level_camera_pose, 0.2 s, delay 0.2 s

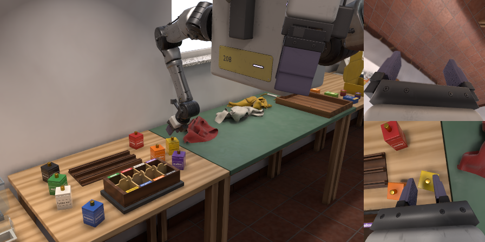R -45 657 1517, -43 77 48, 75 0 66, 36. L 141 116 435, -17 98 -9, 26 13 96, 94. Camera 785, 0 37 93, 100 0 0
R489664629457577548575500566036 L535529359483598491526513596094

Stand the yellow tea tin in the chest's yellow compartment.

R489665631458577548575500566036
